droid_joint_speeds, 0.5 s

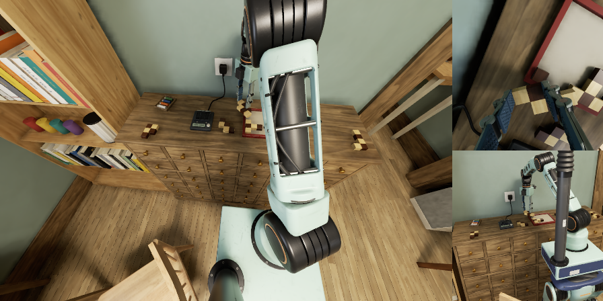R joints -26 38 -22 80 14 66 50, 588 116 71, 0 0 -100, -74 -67 0, 50. Torso joints 425. Base. Head 6 57. Camera -11 142 547, 54 5 -84, 10 -100 0

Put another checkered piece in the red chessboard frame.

[0.35, -0.23, 0.34, 0.29, -0.24, -0.12, -1.64, 0.71, 0.000, 0.000, 0.000, 0.000, 0.00, 0.00]
